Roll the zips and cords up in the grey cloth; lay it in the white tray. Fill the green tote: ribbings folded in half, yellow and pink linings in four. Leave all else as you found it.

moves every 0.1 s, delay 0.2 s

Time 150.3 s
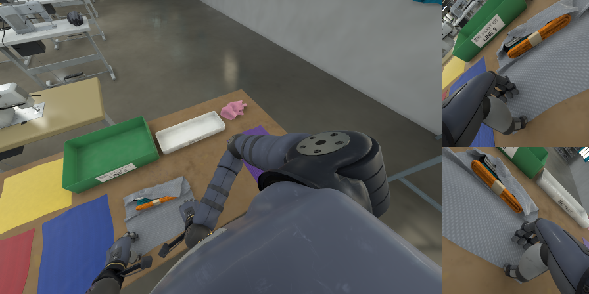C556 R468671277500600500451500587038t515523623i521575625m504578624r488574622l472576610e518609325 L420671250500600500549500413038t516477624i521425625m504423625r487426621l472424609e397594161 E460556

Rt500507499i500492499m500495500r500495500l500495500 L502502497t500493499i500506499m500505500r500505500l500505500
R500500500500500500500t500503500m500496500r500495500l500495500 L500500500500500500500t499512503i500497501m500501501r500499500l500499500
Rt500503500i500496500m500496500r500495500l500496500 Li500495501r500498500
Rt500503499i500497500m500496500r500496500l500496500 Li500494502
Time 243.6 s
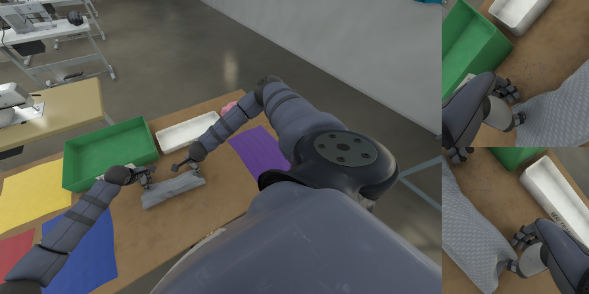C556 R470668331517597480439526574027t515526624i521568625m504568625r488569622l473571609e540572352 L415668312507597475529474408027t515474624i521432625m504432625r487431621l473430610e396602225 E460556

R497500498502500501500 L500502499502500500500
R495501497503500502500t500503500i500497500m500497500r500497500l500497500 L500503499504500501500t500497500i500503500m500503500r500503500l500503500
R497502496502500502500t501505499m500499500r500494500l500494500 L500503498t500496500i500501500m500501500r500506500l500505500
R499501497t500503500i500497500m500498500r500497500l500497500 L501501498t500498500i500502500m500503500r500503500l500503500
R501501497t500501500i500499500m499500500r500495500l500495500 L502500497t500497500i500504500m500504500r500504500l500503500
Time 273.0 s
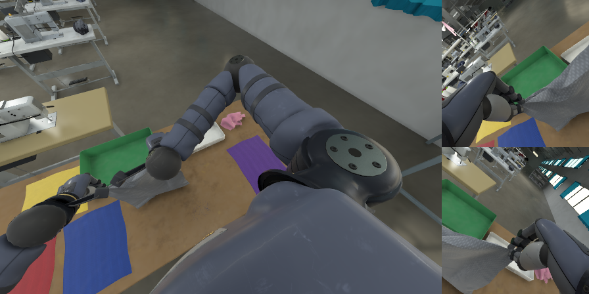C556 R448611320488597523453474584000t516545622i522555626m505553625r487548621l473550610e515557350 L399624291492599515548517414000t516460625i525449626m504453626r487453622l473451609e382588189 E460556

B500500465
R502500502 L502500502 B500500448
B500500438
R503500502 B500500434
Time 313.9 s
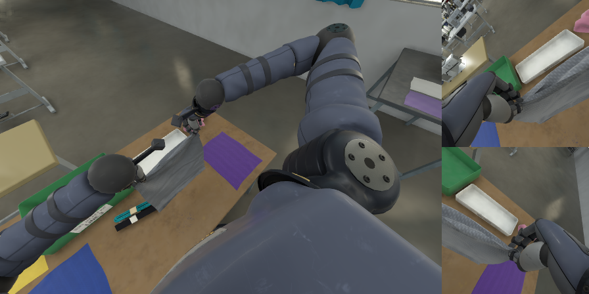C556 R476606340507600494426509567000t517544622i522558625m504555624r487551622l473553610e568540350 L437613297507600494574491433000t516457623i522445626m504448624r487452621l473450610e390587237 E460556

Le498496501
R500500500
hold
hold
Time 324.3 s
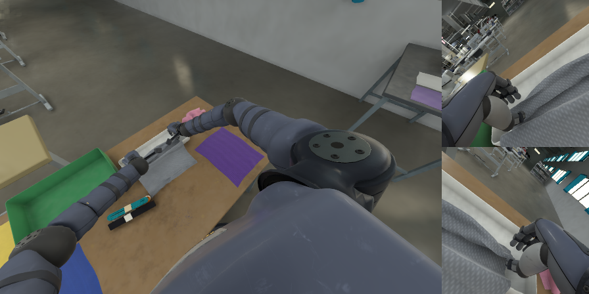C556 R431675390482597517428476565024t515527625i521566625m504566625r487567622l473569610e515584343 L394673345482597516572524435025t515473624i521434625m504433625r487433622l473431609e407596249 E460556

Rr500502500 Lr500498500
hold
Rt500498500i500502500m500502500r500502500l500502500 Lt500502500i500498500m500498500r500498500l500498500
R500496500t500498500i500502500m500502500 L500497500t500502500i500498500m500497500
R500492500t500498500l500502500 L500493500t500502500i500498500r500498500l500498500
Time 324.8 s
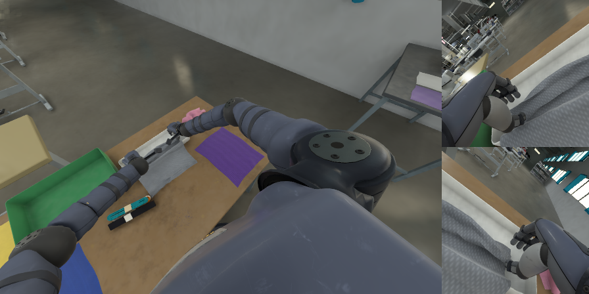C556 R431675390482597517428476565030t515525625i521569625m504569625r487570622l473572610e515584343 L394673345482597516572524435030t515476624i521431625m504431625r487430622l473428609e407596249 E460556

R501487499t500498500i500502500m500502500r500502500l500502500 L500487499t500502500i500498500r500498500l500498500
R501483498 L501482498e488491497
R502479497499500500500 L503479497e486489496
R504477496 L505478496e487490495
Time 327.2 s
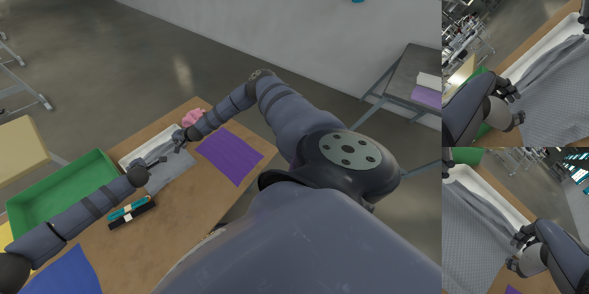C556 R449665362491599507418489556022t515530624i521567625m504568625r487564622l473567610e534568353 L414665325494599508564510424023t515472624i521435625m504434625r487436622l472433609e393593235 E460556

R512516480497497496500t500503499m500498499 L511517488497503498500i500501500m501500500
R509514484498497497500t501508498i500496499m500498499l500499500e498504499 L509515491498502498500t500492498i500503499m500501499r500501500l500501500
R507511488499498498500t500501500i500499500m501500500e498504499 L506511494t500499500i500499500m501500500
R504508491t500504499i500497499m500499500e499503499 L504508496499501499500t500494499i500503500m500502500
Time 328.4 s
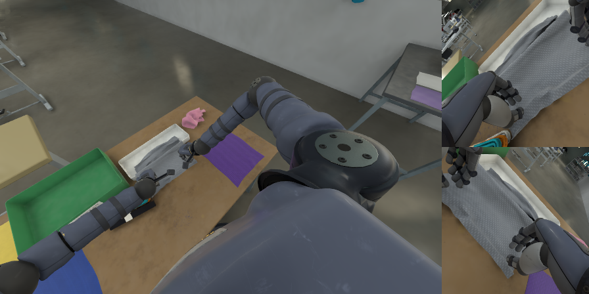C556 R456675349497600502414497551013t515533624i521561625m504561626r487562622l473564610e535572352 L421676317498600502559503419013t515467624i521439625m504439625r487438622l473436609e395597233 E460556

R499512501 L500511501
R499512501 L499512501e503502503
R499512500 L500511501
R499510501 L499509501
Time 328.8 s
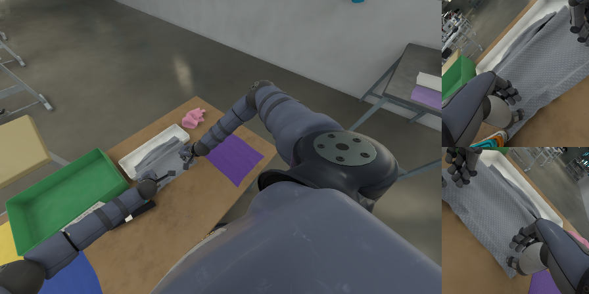C556 R456680349498600502414497551014t515532624i521561625m504561625r487562622l473564610e534576350 L421680318498600502559503419014t515468624i521439625m504439625r487438622l473436609e397599234 E460556

R499507501 L500507500
R500504500
hold
L500501500
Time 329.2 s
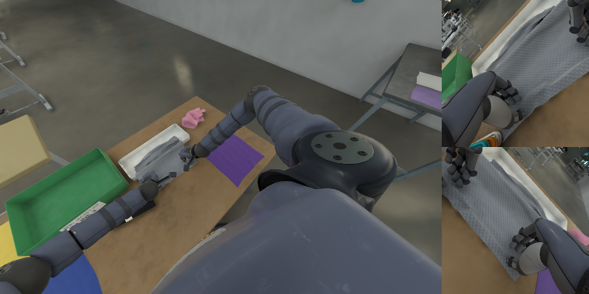C556 R455683350497600502414497551014t515532624i521561625m504561625r487562622l473564610e533579349 L421683318498600502559503419014t515468624i521439625m504439625r487438622l473436609e398600234 E460556

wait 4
Lt501500501
hold
L500501500
R502501499 L502501499
R505502498 L504501498
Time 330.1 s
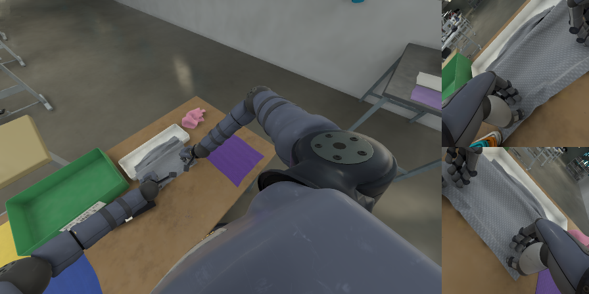C556 R455683350497600502414497551014t515532624i521561625m504561625r487562622l473564610e533579350 L421683318498600502559503419014t515467625i521439625m504439625r487438622l473436609e398600235 E460556

R508502496 L508501497
R511502495 L511501495
R515502494t500497501 L514501493t501502500
R517502492t500496501 L516501492
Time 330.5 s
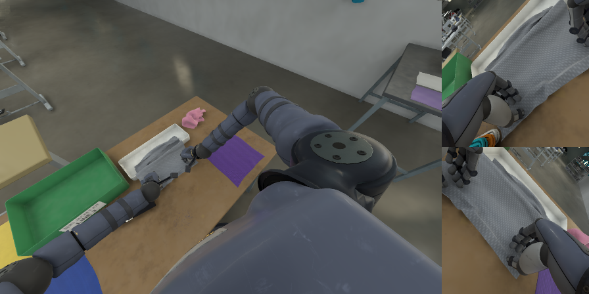C556 R458683348497600502414497551011t515535624i521561626m504561625r487562622l473564610e536579349 L424683317498600502559503419013t515466625i521439625m504439625r487438622l473436609e399601234 E460556

R518502490 L518501490
R519503487t500495501 L518501488t500503500
R519503486t499494501 L518502486
R519503485t499494502 L518502486
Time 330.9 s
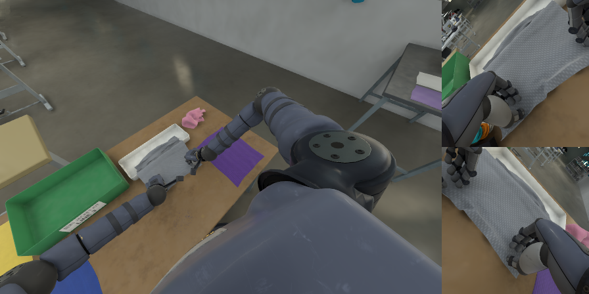C556 R465683344497600502414497551011t515535624i521561626m504561625r487562622l473564610e543580349 L431683313498600502559503419013t516467624i521439625m504439625r487438622l473436609e400603232 E460556

R519503485t499493502 L517502486t500503501
R519503485 L517502486
R518503485t500493502 L516502486
R518504486t500492502 L515503487t500504501
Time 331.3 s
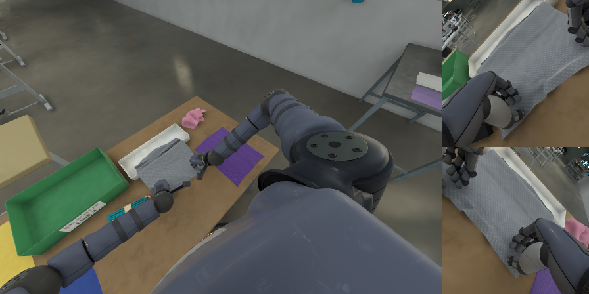C556 R472683339497600502414497551012t515534624i521561625m504561625r487562622l473564610e549581348 L438683307498600503559503419013t515467624i521439625m504439625r487438622l473436609e402606230 E460556

R516503488 L513502488
R514503489t501492501 L512502489
R511503491t501492501 L509502491
R509503493t501492501 L508503493t500505501
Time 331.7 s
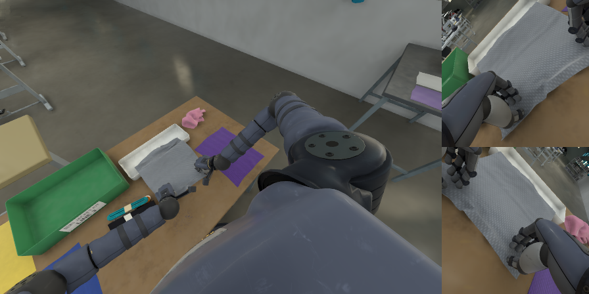C556 R478683334497600502414497551013t514533625i521561625m504561625r487562622l473564610e555582347 L444683302498600503559503419013t515467624i521439625m504439625r487438622l473436609e403609228 E460556

R507503494 L506502494
R506503495 L505502495t500505502
hold
Rt501495501
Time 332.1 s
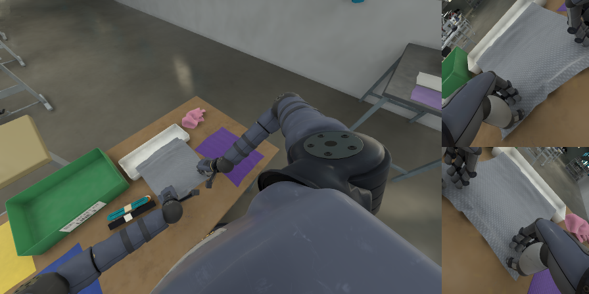C556 R481683331497600502414497550015t515531624i521561625m504561625r487562622l473564610e557583347 L446683300498600503559503419014t515467624i521439625m504439625r487438622l473436609e404610227 E460556

R502503499
Lt500505501
hold
R502502499 L500502499t500506501
Rt501496501
R503502498 L502502498
R504502495 L505502495
R508502492 L509502492t500504500
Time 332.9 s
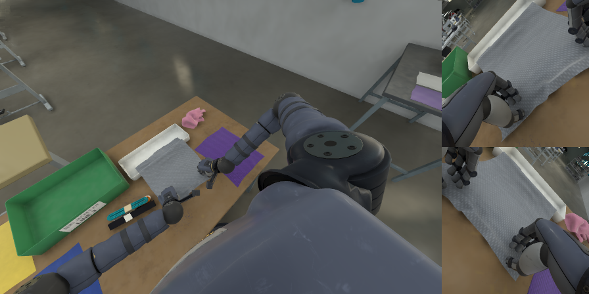C556 R481683331497600502414497550015t515531624i521561625m504561625r487562622l473564610e557583346 L447683299498600502559503419015t515468625i521439625m504439625r487438622l473436609e404610227 E460556

R512502490 L511502490
R516502487t500497501 L514502487
R518502485t500497501 L517501485t500503500
R519503484 L518501484t500502500
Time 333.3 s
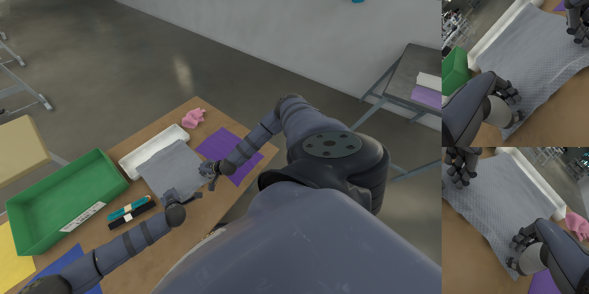C556 R484683328497600502414497551015t515531625i521561625m504561625r487562622l473564610e561583345 L450683296498600502559503419016t515470624i521439625m504439625r487438622l473436609e406612225 E460556

R519503484t500497501 L518502485
R519503484 L517502485t500500501
R519503483 L518502484
R519503483 L518502484t501499500i500502500m500501500r500506500l500506500
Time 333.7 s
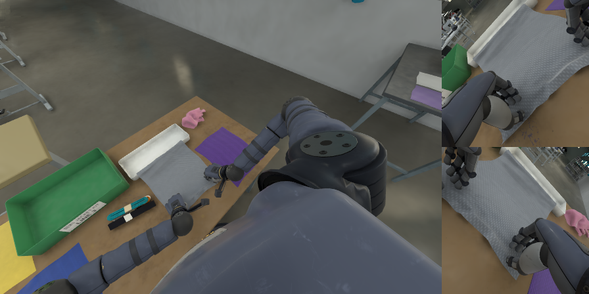C556 R491683321497600502414497551013t515533624i521561625m504561625r487562622l473564610e566584343 L458683290498600502559503419016t515469624i521439625m504439625r487438622l473436609e409615223 E460556

R520503484 L518502484t501494498i500505499m500503499r500507500l500507500
R519503485t500494501 L516502485t501496499l500507500
R517503486t500493501 L514501487t500499500i500502500m500502500
R514503488 L512501490t500502500
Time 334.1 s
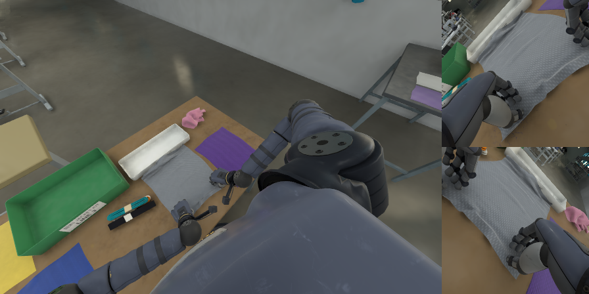C556 R499683315497600502414497551012t515534624i521561625m504561625r487562622l473564610e572585340 L465683283499600502559503419008t515464623i521442625m504440625r487444622l473441609e413619220 E460556

R511502491 L510501492t500503501r500501500l500501500
R509502493t500493501 L508502493r500502500l500501500
R507503495 L506502495t500502501
R505503497t500494501 Ll500501500
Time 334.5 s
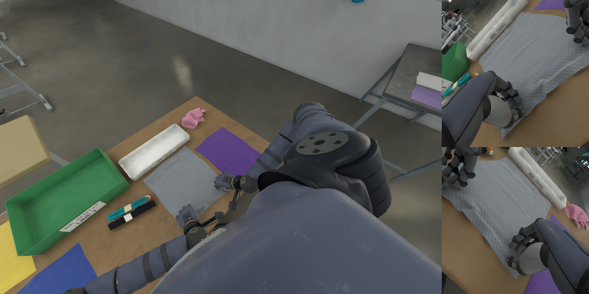C556 R503683310497600502414497551014t515532624i521561625m504561625r487562622l473564610e575586339 L470683279498600503559503419008t515464623i521442625m504441625r487445622l473444609e416620218 E460556

L501501499
Rt500494502
hold
R502501499t500492502i500502500m500502500r500502500l500502500
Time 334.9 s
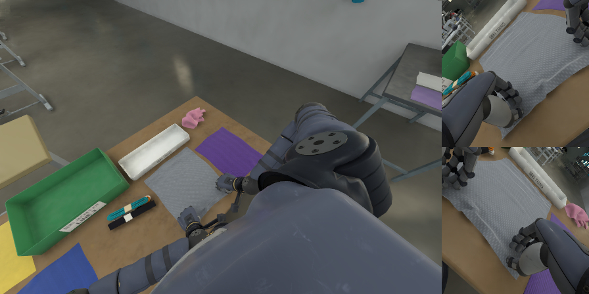C556 R504683310497600502414497551014t515532624i521561625m504561625r487562622l473564610e575586338 L471683278498600502559503419007t515464624i521442625m504442625r487447622l473445609e416621218 E460556

R502496499 L500495500t500503501i500499500m500499500r500498500l499498500
R500489500t500490501i500504500m500504500r500504500l500504500 L499487500t500504501i500496500m500497500r500493500l500494500
R499481503t500495500i500505500m500505500r500504500l500504500 L496479501t500509500i500490500m500491500r500487500l500490500
R499476507t500502499i500503500m500503500r500502500l500502500 L492475501t500503500i500495500m500496500r500492500l500494500e488492503
R495476517500501499500t500500499i500506500m500506500r500505500l500505500 L481475502499501500500t500510500i500489500m500490500r500491500l500490500
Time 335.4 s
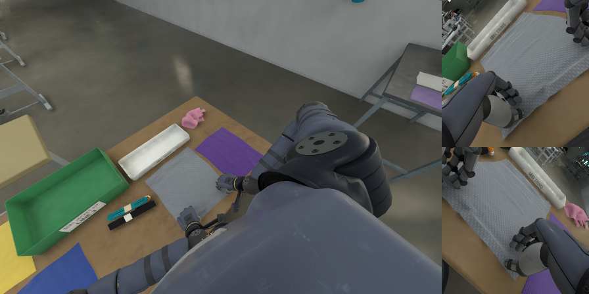C556 R504680309498600502414497550025t515523626i521564625m504564625r487565622l473567610e577583338 L471680277498600502559503419012t515467624i521440625m504440625r487443622l473441609e415620218 E460556

R491479526499502499500t500502499i500503500m500503500r500503500l500503500 L470478504t500503500i500497500m500497500
R488482531499503500500t500495499i500507500m500507500r500507500l500507500e501480507 L463482504t500511500i500489500m500489500r500491500l500486500
R487486533500503500500t500498499i500502500m500502500r500503500l500503499 L461486504500501499500t500502500i500498500m500498500r500495500l500495500
R486490534500503500500t500493500i500507500m500507500r500507500l500507499 L460491504t500510500i500491500m500490500r500490500l500490500
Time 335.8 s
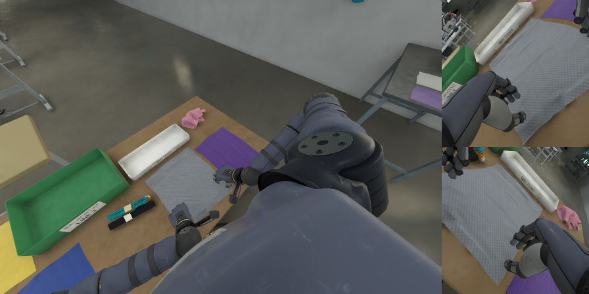C556 R502670318498600501415498552030t515524625i521570625m504569625r487570622l473572610e579575341 L461670279498600502558502419029t515475624i521431625m504431625r487432622l473431609e405614216 E460556

R485492535500503500500t500497500i500503500m500503500r500503500l500503500 L459495504500501500500t500503500i500498500m500498500r500495500l500497500e472477487
R484495535500503500500t500494500i500505500m500506500r500505500l500505500 L459497503t500511500i500490500m500489500r500489500l500489500
R482497535500503500500t500497500m500503500 L458498502500501500500t500503500i500498500m500498500r500497500l500498500
R481498534500503500500t500496500i500504500m500504500r500504500l500504500e486496508 L458498501t500510500i500490500m500490500r500490500l500491499
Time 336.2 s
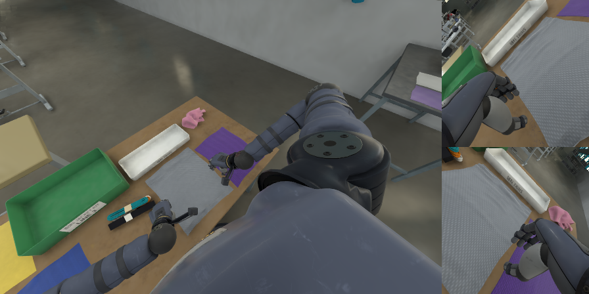C556 R496666333498600501417498556042t515519624i521575626m504575625r487576622l473578609e577571343 L444666280499600501557502418044t515483624i521424625m504423625r487423622l473421610e393604210 E460556

R481498533501503500500t500497500i500503500e483496509 L458499501500501500500t500502500i500498500m500498500r500498500l500499499
R481498532501503500500t500497500i500503500m500502500r500503500l500503500e482497508 L459499502t500510500i500490500m500490500r500490500l500493499
R481499532501504500500t500497500i500503500m500503500r500503500l500502500e482499507 L459499502500501500500t500503500i500497500m500498500r500498500l500497500
R480499533500504501500m500502500l500502500e481499507 L459499502t500510500i500490500m500490500r500490500l500491498
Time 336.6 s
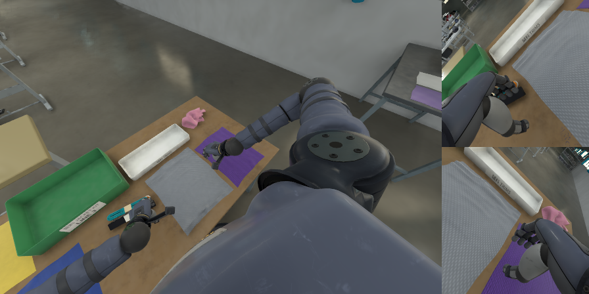C556 R488665347499600501420498560050t515515624i521579626m504579625r487580622l473582609e571569347 L426665281499600501556501417059t515490624i521416625m504416625r487415622l473414609e385595202 E460556

R480499532500503501500t500498500m500502500e480498507 L459500503500501500500t500504500i500497500m500497500r500497499l500497499
R480499530501503500500l500501500 L462501505t500508500i500492500m500492500r500492499l500494497
R482501528501503500500 L465503506
R485502524500503500500 L472506506r500496500
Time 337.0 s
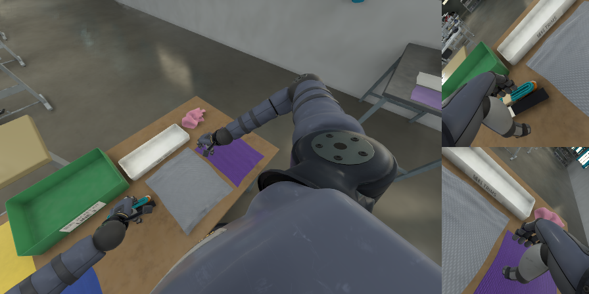C556 R480665361498600501423498564055t514512624i521582626m504582625r487582622l473584609e562568350 L409665282499600501554501416075t515498625i521408626m504408625r487408622l473407608e381587197 E460556

R488502519 L478508505l500500501
R491502514500501500500 L485508504
R493502510501501500500 L489507503
Ll500499500e499499503
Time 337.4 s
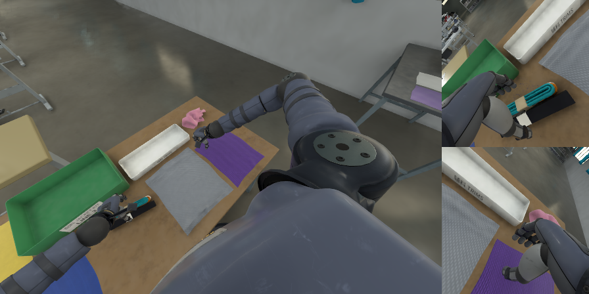C556 R474666370498600501425498566055t514512624i521582626m504582625r487582622l473585609e556569351 L398668285499600501554501416084t515503625i521403626m504404625r487403621l473404606e380586197 E460556

R499500501500501500500
hold
hold
L499500500l500499500
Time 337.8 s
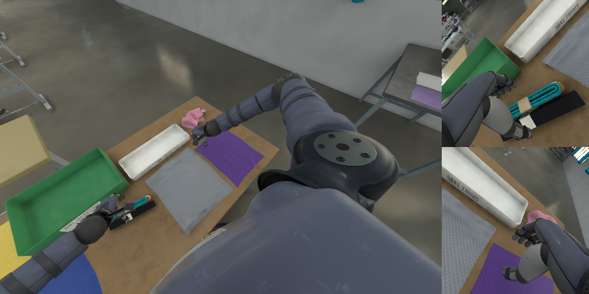C556 R472666372498600502426498567055t514512624i521582626m504582625r487582622l473585609e555569351 L396669286499600501554501416084t515503625i521403626m504404625r487403621l473403606e380585198 E460556

L498501502
L497502504
L497502505500501500500t500501500i500499500m500499500r500499500
L498503504l499498499
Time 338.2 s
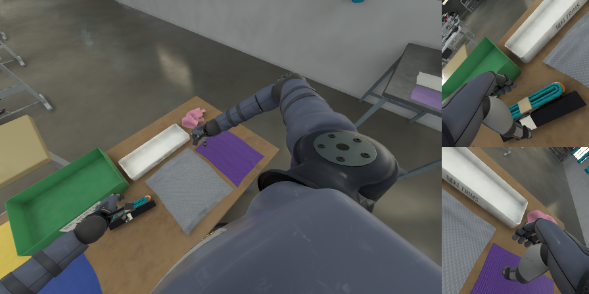C556 R472666372498600502426498567055t514512624i521582626m504582625r487582622l473585609e555569351 L395670286499600501554501416084t515503625i521403626m504404625r487403621l473404606e380586198 E460556

L498503504
L498504504m500499500
L498504504
L498504503
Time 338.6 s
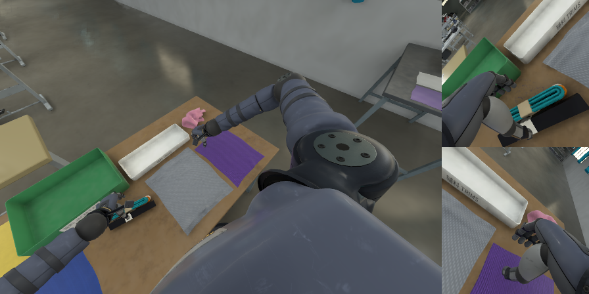C556 R472666372498600502426498567055t514512624i521582626m504582625r487582622l473585609e555569351 L394671288499600501554501416086t515504625i521402626m504403625r487402621l473404607e380586200 E460556

L498503503500501500500
L498503504
L498504503t500501500i500499500m500499500r500499500l500497499
L499505502
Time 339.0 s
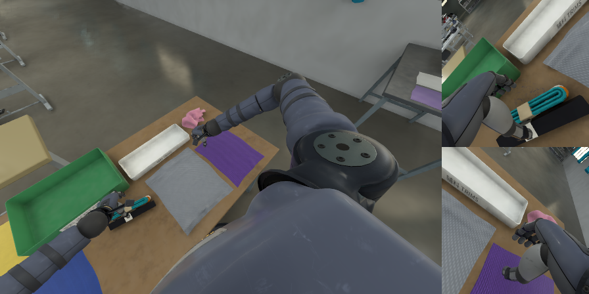C556 R472666372498600502426498567055t514512624i521582626m504582625r487582622l473585609e555569351 L393673290499600501553501415087t515504625i521402626m504402625r487402621l473404607e380587201 E460556

L499506501
L499505501
L500505501
L500506501
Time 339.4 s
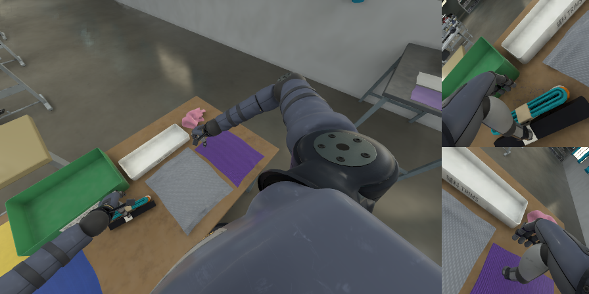C556 R472666372498600502426498567055t514512624i521582626m504582625r487582622l473585609e555569351 L392675290499600501553501415089t515505624i521401626m504402625r487402621l472401605e381588202 E460556

L500506501
L500506500
L500505500
L500504499
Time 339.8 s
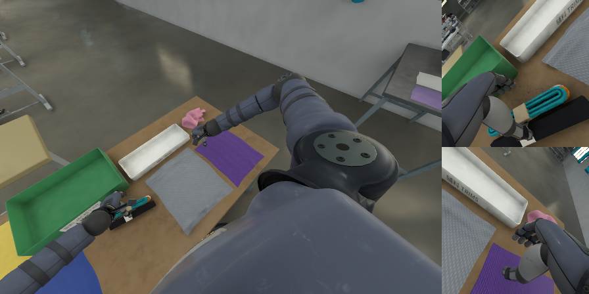C556 R472666372498600502426498567055t514512624i521582626m504582625r487582622l473585609e555569351 L392678291499600501553501415089t515505624i521401626m504402625r487402621l472401605e382590203 E460556

L501503498
L501503497
L501504497t501499500
R500500500 L502504496
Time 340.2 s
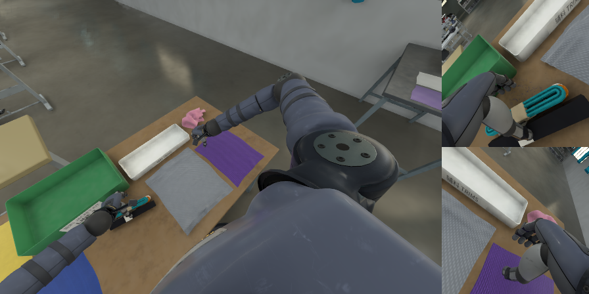C556 R472666372498600502426498567055t514512624i521582626m504582625r487582622l473585609e555569351 L393679291499600501553501415089t514505624i521401626m504402625r487402621l472401605e382590203 E460556

L502504495e500500499
L502504495
L501503496
L502504496
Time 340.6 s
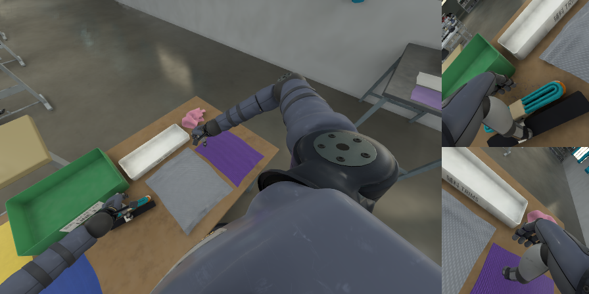C556 R472666372498600502426498567055t514512624i521582626m504582625r487582622l473585609e555569352 L393679289500600501553501415088t515504624i521401626m504402625r487402621l472401605e382590203 E460556

hold
L501503498
hold
hold
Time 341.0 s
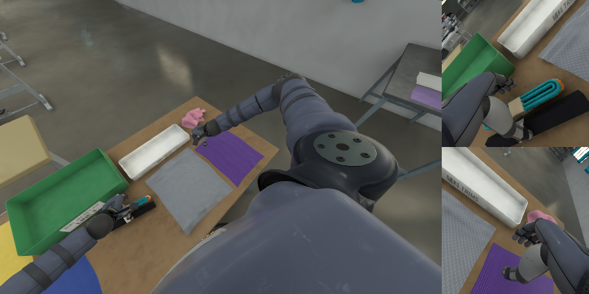C556 R472666372498600502426498567055t514512624i521582626m504582625r487582622l473585609e555569352 L394680289500600501553501415090t515506624i521401626m504402625r487402621l472401605e382590202 E460556

hold
L500502499t501497501
L502503498
L503503497t501496501
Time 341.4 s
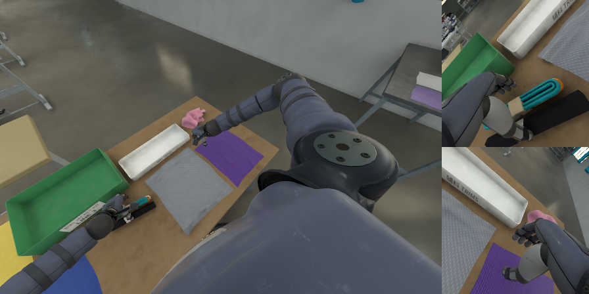C556 R472666372498600502426498567055t514512624i521582626m504582625r487582622l473585609e555569352 L394680288500600501553501415090t515507624i521401626m504402625r487402621l472401605e382590202 E460556

L502504496
L502503497t501496501
L502502497
L502502497
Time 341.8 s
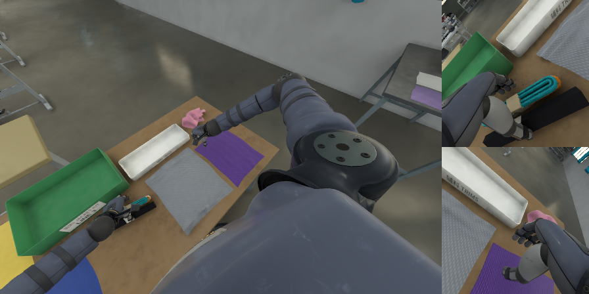C556 R472666372498600502426498567055t514512624i521582626m504582625r487582622l473585609e555569351 L395681287500600501553501415089t515505624i521401626m504402625r487402621l472401605e383591201 E460556

L502503497t500498500
L502502497
L502502497t500501500
L502502497t499502500
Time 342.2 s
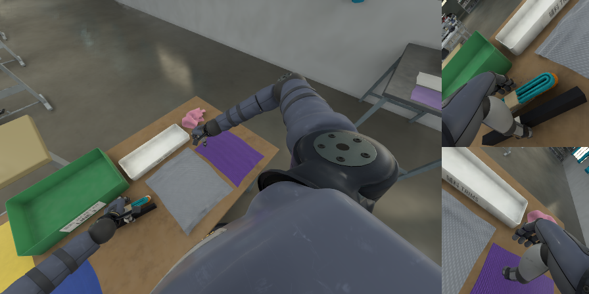C556 R472666372498600502426498567055t514512624i521582626m504582625r487582622l473585609e555569351 L396682286499600501553501415086t516502625i521401626m504402625r487402621l472401605e383592200 E460556

L502502497t499502500
L502502497
L501502498
L501501499
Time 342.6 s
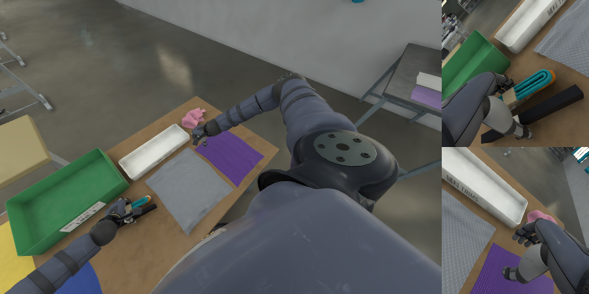C556 R472666372498600502426498567055t514512624i521582626m504582625r487582622l473585609e555569351 L397683284499600501553501415088t515504625i521401626m504402625r487402621l472401605e383592199 E460556

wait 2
Lt500501500m500501500l500499499
L500501500t500498500i500501500l500501500
Lt500494501i500503501m500502500r500502500l500502501
L501501499t500500499i500499500m500500499
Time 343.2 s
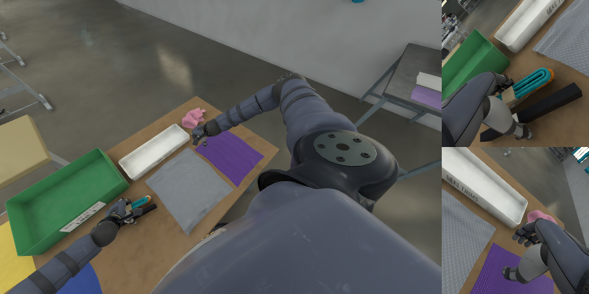C556 R472666372498600502426498567055t514512624i521582626m504582625r487582622l473585609e555569351 L397683284499600501553501415088t515505625i521401626m504402625r487402621l473401605e384592199 E460556

Lt500497500i500502500m500502500r500504500l500503502
L501500499t500501499i500501499m500503500l500499499
Lt500496500i500503500m500506501r500504500l500502501
L501500498i500503500l500503501
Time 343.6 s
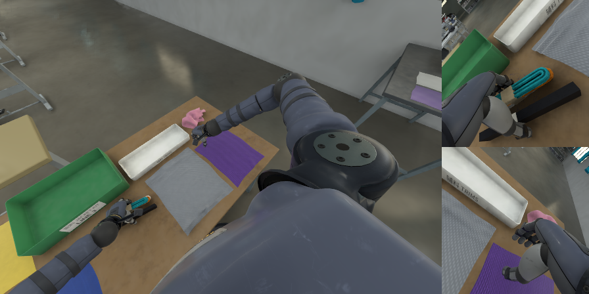C556 R472666372498600502426498567055t514512624i521582626m504582625r487582622l473585609e555569351 L397683284499600501553501415083t515501625i521403626m504403625r487405621l473404606e384593199 E460556

Lt500496500i500504500m500505500r500504500l499504502
L501500498t500497500
Lt500496500i500503500m500504500r500504500l500504501
L501500499i500504500m500503500
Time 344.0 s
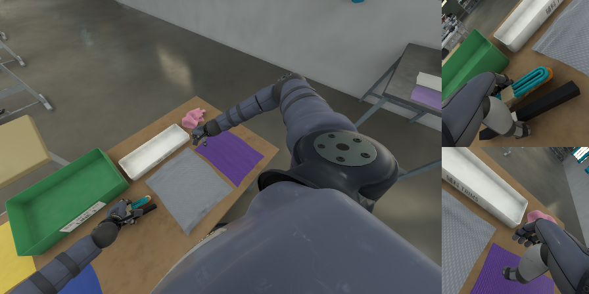C556 R472666372498600502426498567055t514512624i521582626m504582625r487582622l473585609e555569351 L398683283499600501553501415073t515497625i521408626m504410625r487409621l472408608e384593198 E460556

L501500499t500496500i500504500m500504500r500504500l500503501
L501500498t500496500i500504500
Lt500496500i500504500m500504500r500504500l500503500
L501500499t500496500i500504500l500503500
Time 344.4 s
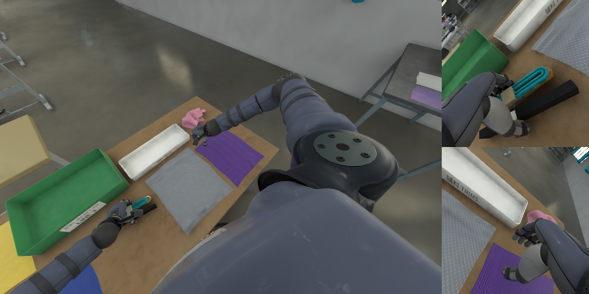C556 R472666372498600502426498567055t514512624i521582626m504582625r487582622l473585609e555569351 L398683283499600501553501415067t515494625i521412626m504413626r487413621l472411609e384593198 E460556

L501500499t500496500i500504500m500504500r500504500l500504500
L501500498t500496500i500504500
L501500498t500499500i500501500m500501500r500504500l500504500
L501500498t501493500i500503500m500502500
